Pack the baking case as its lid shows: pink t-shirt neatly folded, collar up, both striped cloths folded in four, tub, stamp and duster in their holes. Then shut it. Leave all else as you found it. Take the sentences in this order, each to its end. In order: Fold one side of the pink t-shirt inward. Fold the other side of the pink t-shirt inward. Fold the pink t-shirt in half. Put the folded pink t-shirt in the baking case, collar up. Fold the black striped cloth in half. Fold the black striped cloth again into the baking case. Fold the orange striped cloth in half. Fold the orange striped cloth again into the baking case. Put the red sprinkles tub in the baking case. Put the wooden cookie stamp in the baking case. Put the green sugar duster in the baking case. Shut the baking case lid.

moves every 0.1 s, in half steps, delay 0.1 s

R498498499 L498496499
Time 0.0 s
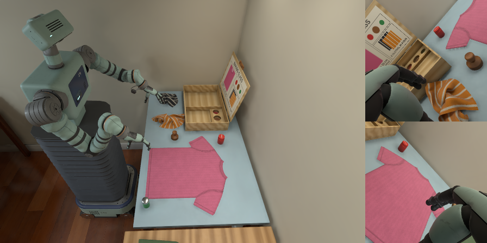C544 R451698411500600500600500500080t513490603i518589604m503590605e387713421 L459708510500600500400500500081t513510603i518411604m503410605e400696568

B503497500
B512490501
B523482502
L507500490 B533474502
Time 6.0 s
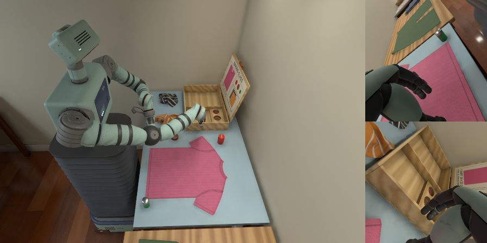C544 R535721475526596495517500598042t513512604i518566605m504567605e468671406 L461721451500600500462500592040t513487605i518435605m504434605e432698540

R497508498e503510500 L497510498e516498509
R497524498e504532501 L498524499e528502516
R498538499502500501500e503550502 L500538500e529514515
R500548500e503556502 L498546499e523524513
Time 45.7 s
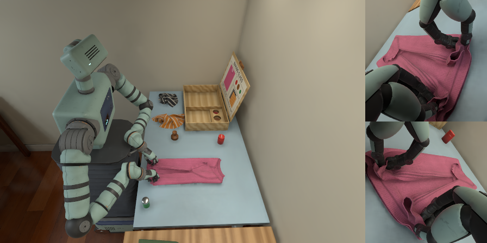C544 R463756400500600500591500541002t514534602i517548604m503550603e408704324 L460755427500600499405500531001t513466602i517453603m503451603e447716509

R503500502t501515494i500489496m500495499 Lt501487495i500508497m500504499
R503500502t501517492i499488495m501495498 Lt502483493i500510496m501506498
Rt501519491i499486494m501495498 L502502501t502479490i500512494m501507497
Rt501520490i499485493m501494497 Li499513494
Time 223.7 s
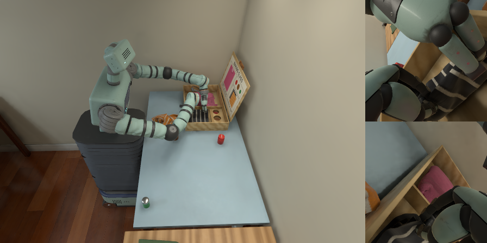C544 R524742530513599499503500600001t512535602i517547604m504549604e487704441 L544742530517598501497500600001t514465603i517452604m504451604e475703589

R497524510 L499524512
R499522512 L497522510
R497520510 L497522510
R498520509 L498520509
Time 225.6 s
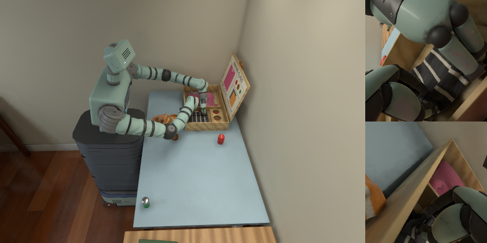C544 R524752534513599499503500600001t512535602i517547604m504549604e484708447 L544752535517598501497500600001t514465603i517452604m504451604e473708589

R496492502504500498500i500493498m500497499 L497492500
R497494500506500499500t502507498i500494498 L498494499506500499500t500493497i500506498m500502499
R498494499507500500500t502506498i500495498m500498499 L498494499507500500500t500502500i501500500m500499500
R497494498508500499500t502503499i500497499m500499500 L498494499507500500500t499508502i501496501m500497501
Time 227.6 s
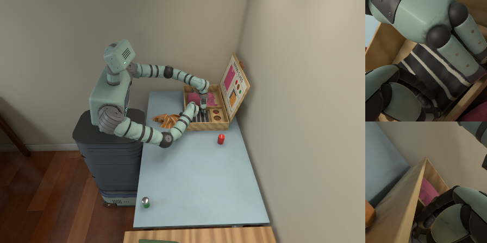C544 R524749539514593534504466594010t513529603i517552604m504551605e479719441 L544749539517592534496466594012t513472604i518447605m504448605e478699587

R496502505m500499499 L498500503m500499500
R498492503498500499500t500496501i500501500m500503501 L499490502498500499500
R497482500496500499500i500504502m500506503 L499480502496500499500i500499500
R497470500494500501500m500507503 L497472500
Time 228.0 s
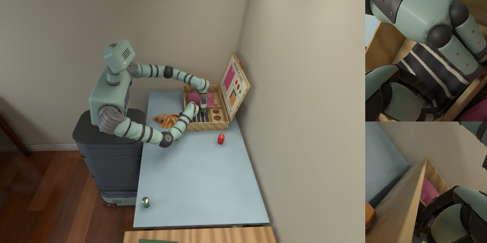C544 R524749539514593533503466594004t513532603i517550604m504548603e479719442 L544749540517593533496467594013t513473604i518448605m504447605e478699587

R497464500494500501500t500495501i500503501m500508502 L497466498496500499500t500502500i500498500m500499500
R498466496493500500500m500502500 L496466495493500500500
R498466493493500500500t500497501i500502500 L498466493492500501500t500502500i500498500m500498500
R497466490493500500500 L499466492492500501500
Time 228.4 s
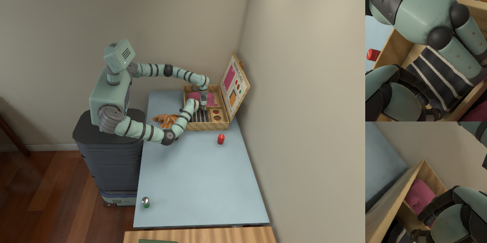C544 R524742539514595528504471596016t513525604i517554606m504555606e482715442 L544742539518594529496471596016t513475604i518446605m504446605e477697589

R498464486490500500500i500502500m500501500 L497466488493500500500t500502500i500498500m500498500
R496464482490498500500t500499500 L498464483491500498500
R497462480491500498500t500499500 L497462480490500500500t500502500i500498500m500498500
R497460478492500501500t500498500i500501500 L497460478492500501500
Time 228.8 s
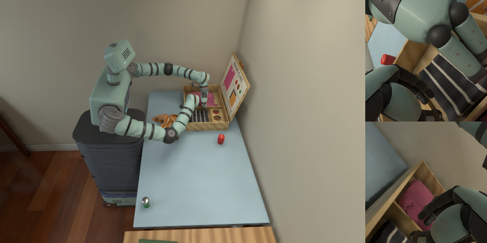C544 R524735536514597521503478597019t513524605i517555606m504556606e485709440 L544735536518596522496478597019t512477604i518445605m504444605e478695589

R498462476492500501500 L497462478493500500500
R498476486 L497476485494500501500
L498490493497500500500
L498496499
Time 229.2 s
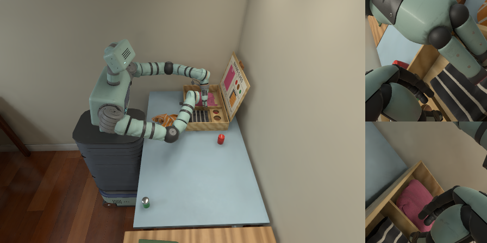C544 R524730532514598517503482598021t513522605i517556606m504556606e487704438 L544729533517597518496482598021t512477604i518444605m504443605e479692589

hold
hold
R497496498
R497490498 L497490498e501490496
R496474499e494476505 L497474498501500498500e499476492
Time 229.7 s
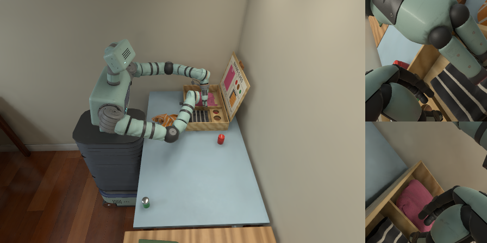C544 R524730532514598517503482598021t513522605i517556606m504556606e487704438 L544730533517597518496483598021t512477604i518444605m504443605e479692589

R496456499500500497500e488458509 L496456499e494466485
R494446498e486448509 L494446498e492458481
R495446496e484448511 L496446499e493458480
R497454498e483454512 L498454499e494462478
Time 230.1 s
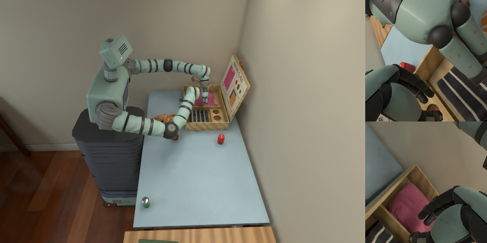C544 R524721532515597517503483598021t513522605i517556606m504556606e485695438 L544721533518597518496483598021t512477604i518444605m504443605e477685587

R501462498e482458514 L500462497500500500500e494464478
R501468498e482462514 L500470497e493468477
R498480499500500503500e482472514 L498480499500500500500e493478477
R497494498e489492511 L498494499
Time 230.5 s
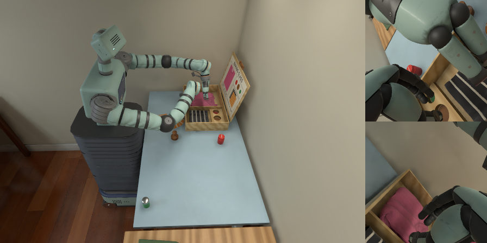C544 R524712532515597517503483598021t513522605i517556606m504556606e482685440 L544712533518597518496483598021t512477604i518444605m504443605e475676583

hold
hold
hold
hold
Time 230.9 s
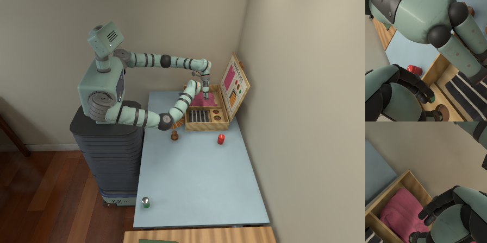C544 R524712532513598517503483598021t513522605i517556606m504556606e480684442 L544712533518597518496483598021t512477604i518444605m504443605e475675582

B499498500
B495491500
B490479500
B484468500
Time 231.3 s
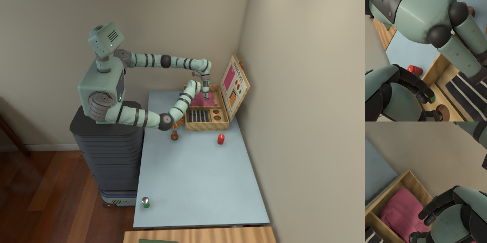C544 R523712532513598516503483598021t513522605i517556606m504556606e479684440 L544713532518597517496483599021t512477604i518444605m504443605e474675580

B479458500
R493492490 B476451500
B474447500
B473446500
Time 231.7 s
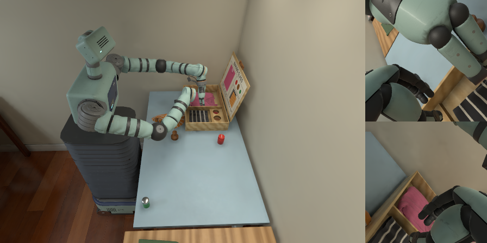C544 R514712513514598517503482598021t513522605i517556606m504556606e471685421 L535712513518597518496483598021t512477604i518444605m504443605e466675563

B474448501
B476452501
L499498502 B480459500
B485469499
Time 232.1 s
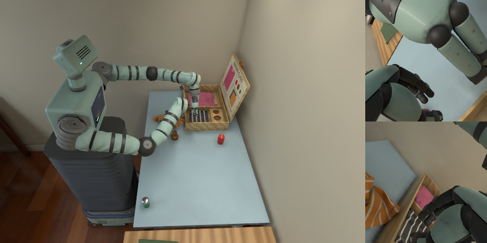C544 R503712490514598517503482598021t513522605i517556606m504556606e460684399 L524712490518597518496483598021t512477604i518444605m504443605e454675539

B490481500
B496492500
hold
hold
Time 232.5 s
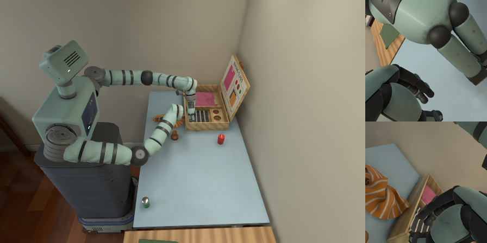C544 R499712479514598517503482598022t513522605i517556606m504556606e456684390 L519712479518597518496482598021t512477604i518444605m504443605e450675530

hold
hold
hold
hold
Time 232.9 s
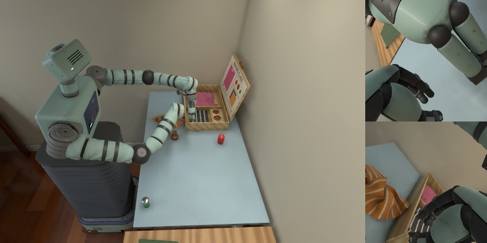C544 R499712481514598517503483598022t513522605i517556606m504556606e456684389 L520712481518597518496483598021t512477604i518444605m504443605e450675530

hold
hold
hold
R494496491499502504500 L497496508499496502500
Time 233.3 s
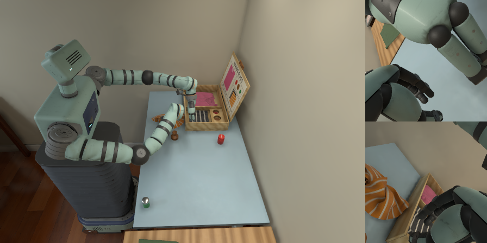C544 R499712480514598517503483598022t513522605i517556606m504556606e456684389 L520712481518597518496483598021t512477604i518444605m504443605e450675530

R493496482497506508500 L495496516498492503500
R493496480497508510500 L491496521498490503500
R493494480497508510500 L492498524498488503500
R493494477496508512500 L492500527496488505500
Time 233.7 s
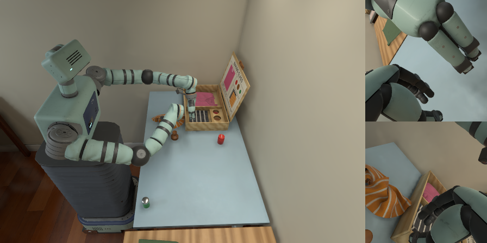C544 R498712478509598515508484598022t513522605i517556606m504556606e456684387 L519712484515597517492484598021t512477604i518444605m504443605e449675533

R492496474495508514500 L492498527498488506500
R491496473495508514500 L489498527498486506500
R490494470495510516500 L488500529496484505500t500501500
R490494467495510516500 L488500529495484506500
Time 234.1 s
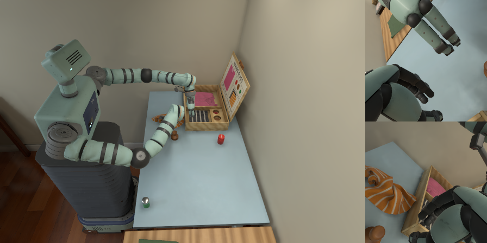C544 R497712472500599511515489598022t513522605i517556606m504556606e457683384 L517713490509598516482486597021t512477604i518444605m504443605e446676537

R490496467495510516500 L487500527495484506500
R488498466494512518500 L484500528495484506500
R488496463494512518500 L482500527497482508500
R488494460494512518500 L482502524497482508500
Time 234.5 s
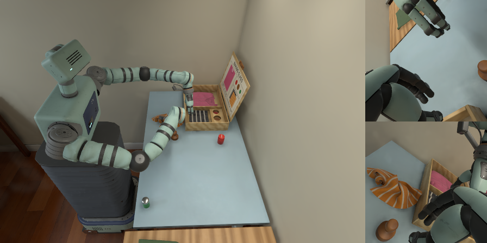C544 R495711465488599507525496597022t513522605i517556606m504556606e457681378 L514713497503599513471489595022t512478604i518444605m504443605e443676543

R487496457495512519500i500501500m500501500 L481502521495482506500
R487496455501514518500 L480504520496478505500
R485496453507516518500t500499500m500502500 L477504517498474503500
R483496449512520517500 L471504518499470502500
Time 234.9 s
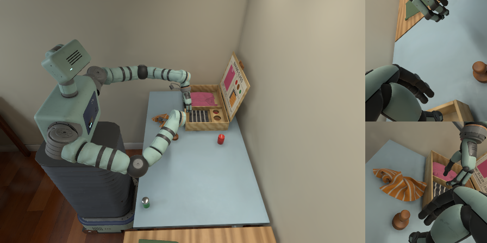C544 R492711456475597507535503594022t513522605i517557606m504557606e456681371 L510715502497599510457490590022t512478604i518444605m504443605e438677549

R481496445516522515500t500498500i500501500 L467506517498466499500
R481496443519522515500 L462508516498466499500
R481496440519522515500i500502500m500501500 L459508514498466499500
R481498440519522515500 L459510514500464500500
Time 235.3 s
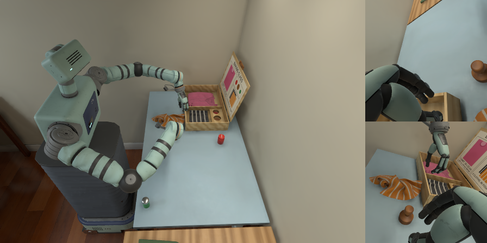C544 R488711445466591522549497587025t513520605i517558606m504558606e451685356 L504717506494600507436491576022t512478604i518444605m504443605e429677557

R479498439521524516500t500499500m500501500 L457510513500464500500
R479498439521524516500 L456512512498466499500
R479498441519522515500t500498500i500501500m500501500 L456514512498466499500
R480498444519522515500 L457514510500466500500
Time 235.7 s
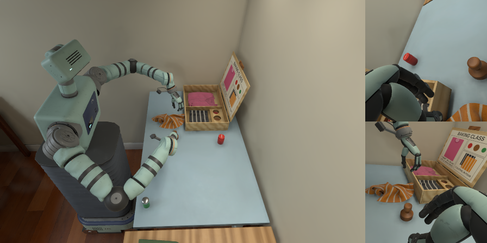C544 R484710432462582543565491575027t513520605i517559606m504559606e439691341 L494720509494600505418492556022t512478604i518444605m504443605e419675565

R481498445519522515500i500501500m500501500 L460514507500466500500
R482498448519522515500t500499500i500501500m500502500 L465514503498466499500
R482498451519520515500t500499500i500501500 L469514501498468499500
R484498455518518509500t500498500i500502500 L470514500500472500500
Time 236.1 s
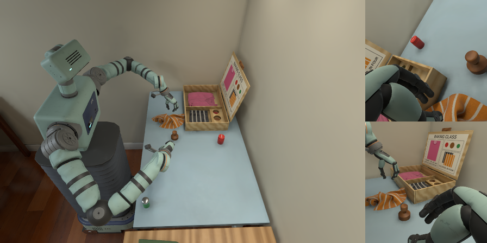C544 R480710421463570560578489561029t512518605i517560606m503560606e426694329 L486724511494600503406493532022t512478604i518444605m504443605e413674568

R484498458516516505500 L473516499500476500500
R483496459515514504500m500501500 L476516499500480500500
R484496462515514504500t500499500i500501500 L476516499500482500500
R487496465515514504500t500499500m500502500 L477516497500482500500
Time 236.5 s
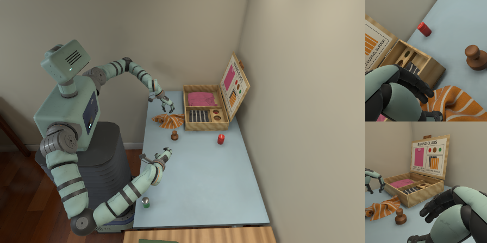C544 R477709411468560573586487549032t512517605i518562606m503562606e414696323 L480728511494600501401494514022t512478604i518444605m504443605e410676569

R488496466513514503500i500501500 L478518496500482500500
R487498467513512503500t500499500 L478518496500482500500
R488498470513512503500t500498500i500501500 L481518495500482500500
R488496473513512503500i500501500 L484516495501484498500
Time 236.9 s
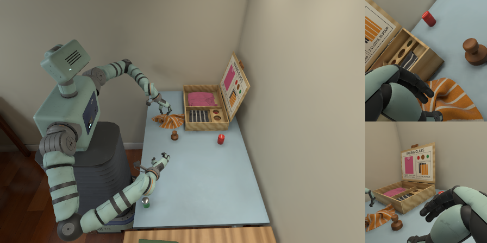C544 R475709404475551582591484538034t512516605i518563606m503563606e403698319 L475732510494600500400494500022t512478604i518444605m504443605e409679569

R488496476513512503500i500501500m500501500 L483516492501484498500
R490496477512510501500i500501500 L485516493500484500500
R490496477510510503500t501499500i500501500 L486516495500486500500
R490496480509510502500 L488514493500488500500
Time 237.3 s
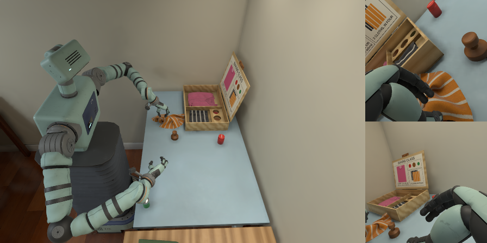C544 R473708398482542589595483528037t512515605i518564606m503564606e395701319 L472736508494600499401494487022t512478604i518444605m504443605e409684567

R492496481509508502500i500501500m500501500 L489512491500488500500
R494496485509508502500t500499500 L490512493501488498500
R494496488507508500500 L492510494501490498500
R495498494504504501500 L494504498
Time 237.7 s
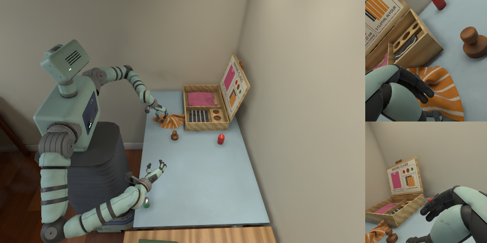C544 R472708394488536593597483519038t513514605i518565606m503565606e389703319 L470740507495600499403495478022t512478604i518444605m504443605e409689565

hold
hold
hold
R498496499
hold
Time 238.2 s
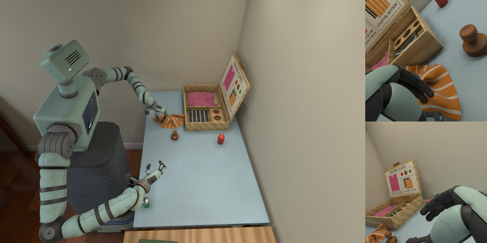C544 R472708393489534593597483517039t513513605i518565606m503565606e387703319 L470741506495600499403495476022t512478604i518444605m504443605e409690565

L499498502
hold
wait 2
L500506500498502499500i500499500
L501514498500504497500m500499500
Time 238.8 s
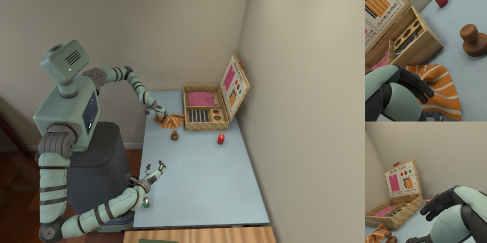C544 R472708393489534593597483517039t513513605i518565606m503565606e387703319 L470741507495600499403495476022t512478604i518444605m504443605e409690565

L502518497501504496500
L504522498501506496500t501501500i500499500
L503524500501506496500
L503526500501506496500
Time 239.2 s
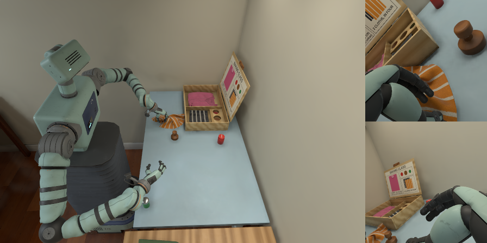C544 R472708393489534593597483517039t513513605i518565606m503565606e387703319 L471746506498600500402498480024t513479604i518442605m504442605e408692564

L501526498500504497500
L500524500
L500520500
L500516500
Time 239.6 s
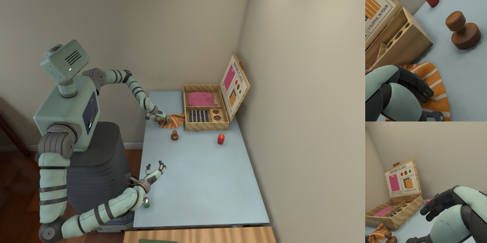C544 R472708393489534593597483517039t513513605i518565606m503565606e387703319 L472752506499600500402499482024t513479604i518442605m504442605e407695563

hold
L497500500
hold
hold
hold
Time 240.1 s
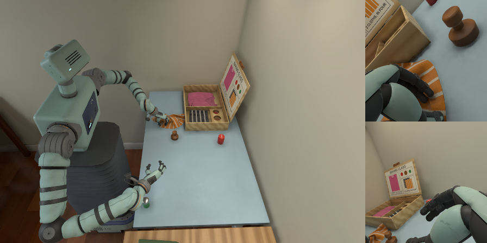C544 R472708393489534593597483517039t513513605i518565606m503565606e387703319 L472754506499600500402499482024t513479604i518442605m504442605e406697562

hold
L499500502
L499502502
L498504499
L498502499
L499502502
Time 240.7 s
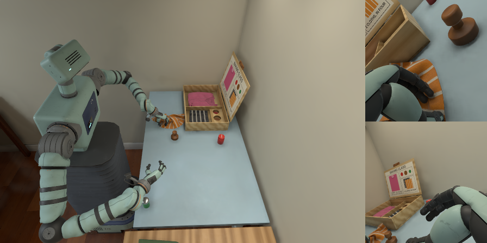C544 R472708393489534593597483517039t513513605i518565606m503565606e387703319 L472755506499600500402499482024t513479604i518442605m504442605e406697562

L499502502
L497502500
L497504500
Lt500494499i500503500m500501500
L499502502t501488497i500507498m500503499
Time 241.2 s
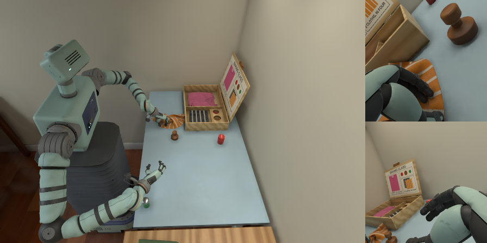C544 R472707393489534593597483517039t513513605i518565606m503565606e387703319 L472756506500600500402500482024t513479604i518442605m504442605e406697562

Lt501484496i499510498m500505499
L497502500t501487496i499509498
Lm500503500
Lt500497499m500502500
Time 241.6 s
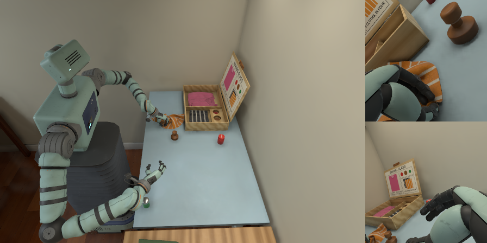C544 R472708393489534593597483517039t513513605i518565606m503565606e387703319 L472756506500600500402500482004t514466601i517451603m504447604e406697562

L497502500t500501501i501500500
Lt499504502i500499501m500500501
R499498502 Lt499505502i500498501m500499501
Li500497501
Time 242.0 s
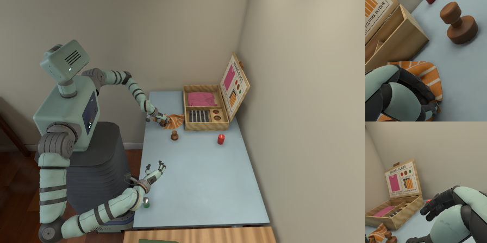C544 R472708393489534593597483517039t513513605i518565606m503565606e387703319 L472756506500600500402500482003t513466602i517452603m504449603e406698562

Lt500504501m500498501
Lt500505502i500496502
Lt500506502m500498502
Lt500504502i500498502m500500502
Lt500498500i501500500m500500501
Lt501491497i500504498m500502499
Lt501489497i500505498m500503499
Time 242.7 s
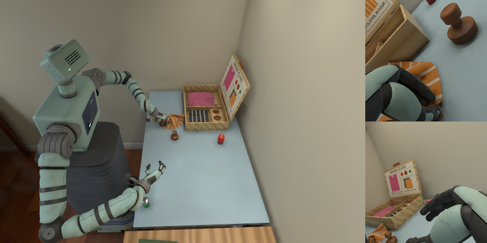C544 R472708393489534593597483517039t513513605i518565606m503565606e387703319 L472756506500600500402500482008t513471604i517451605m504449605e406697562

L497502500
Lt501491497i500505499m500502500
L497502500t501491496i500506498
Lt501490496i500507498m500502499
hold
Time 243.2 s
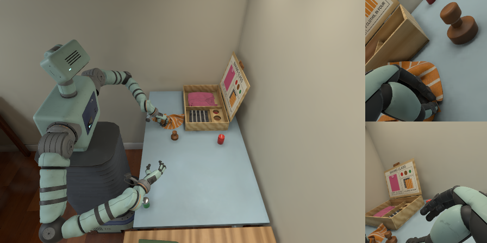C544 R472708393489534593597483517039t513513605i518565606m503565606e387703319 L472756506500600500402500482000t513465602i518453604m504452603e406698562

hold
L497504500m500502500
Lt501490496
hold
L497502500
Lt501489496i499507497
hold
hold
L497504500m500502499
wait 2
L499500502500500500500
hold
